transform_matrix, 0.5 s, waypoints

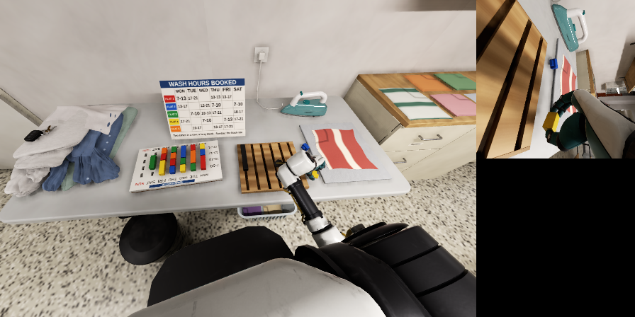R 328 -469 795, -36 -39 -85, 74 -68 0, 31, tips 15 25 124, 24 71 125, 6 71 125, -10 41 58, -21 40 53. Base. Head -17 52. Camera 85 -27 1419, 55 -18 -81, -30 -95 1
matrix: 0.575 0.736 -0.357 0.328 0.623 -0.677 -0.393 -0.469 -0.531 0.004 -0.847 0.795; gripper: 0.031; thumb: 0.015 0.025 0.124; index: 0.024 0.071 0.125; middle: 0.006 0.071 0.125; ring: -0.010 0.041 0.058; little: -0.021 0.040 0.053
base: 0.000 0.000 0.000
head: -0.302 0.901

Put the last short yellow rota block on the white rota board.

matrix: 0.571 0.812 -0.120 0.346 0.794 -0.584 -0.168 -0.409 -0.207 0.001 -0.978 0.818; gripper: 0.016; thumb: 0.016 0.042 0.120; index: 0.023 0.063 0.123; middle: 0.006 0.062 0.122; ring: -0.010 0.042 0.056; little: -0.022 0.042 0.051
head: -0.300 0.899
